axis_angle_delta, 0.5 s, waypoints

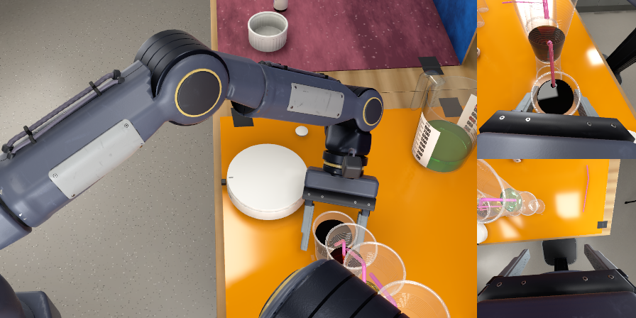R 445 7 1074, 0 0 -100, 0 -100 0, 110. L 546 321 807, -18 -68 -71, -96 26 0, 69. Camera 395 -80 1575, 1 61 -79, 100 -4 -2

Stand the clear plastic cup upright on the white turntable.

right position: 0.0 0.0 0.0
left position: 0.1 0.0 0.0; rotation: -0.15 0.37 -0.92 0.3; gripper: 6.0
